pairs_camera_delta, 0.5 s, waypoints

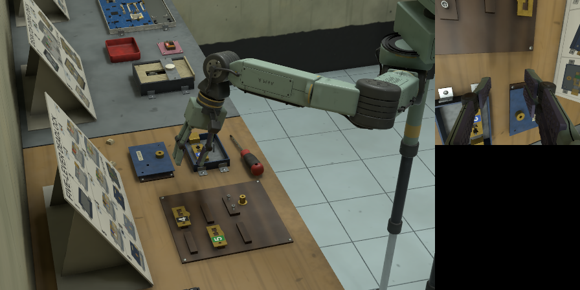R -67 28 1765, -32 85 43, -91 -14 -39, 50. Base. Camera 1063, -1 -84 -55

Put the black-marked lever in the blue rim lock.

position x=-17 y=+90 z=-105 rotation rx=+0.2 ry=+4.0 rz=-7.2 | base forward=+0 left=+0 turn_left=+0.0
